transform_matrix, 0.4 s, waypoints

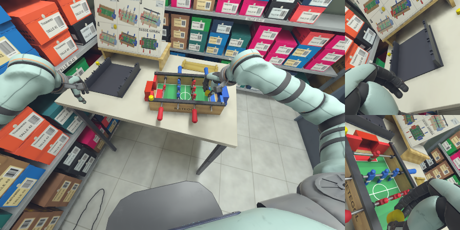R 478 -246 163, 0 1 -100, 98 19 0, 16, tips 12 26 105, 17 55 106, 3 53 106. L 534 239 170, 1 -1 -100, -100 -5 -1, 38, tips 13 -14 105, 18 -65 106, 3 -64 105. Base. Head -12 49. Camera 127 -16 550, 56 -13 -82, -20 -98 2
right matrix: -0.192 0.981 0.000 0.478 0.981 0.192 0.006 -0.246 0.006 0.001 -1.000 0.163; gripper: 0.016; thumb: 0.012 0.026 0.105; index: 0.017 0.055 0.106; middle: 0.003 0.053 0.106
left matrix: 0.049 -0.999 0.007 0.534 -0.999 -0.049 -0.008 0.239 0.008 -0.007 -1.000 0.170; gripper: 0.038; thumb: 0.013 -0.014 0.105; index: 0.018 -0.065 0.106; middle: 0.003 -0.064 0.105
base: 0.000 0.000 0.000
head: -0.201 0.849

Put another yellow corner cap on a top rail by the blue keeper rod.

right matrix: -0.096 0.995 -0.003 0.464 0.995 0.096 -0.005 -0.325 -0.004 -0.004 -1.000 0.142; gripper: 0.001; thumb: 0.014 0.034 0.103; index: 0.017 0.049 0.104; middle: 0.004 0.051 0.104
left matrix: 0.049 -0.999 0.007 0.534 -0.999 -0.049 -0.008 0.239 0.008 -0.007 -1.000 0.171; middle: 0.003 -0.065 0.105
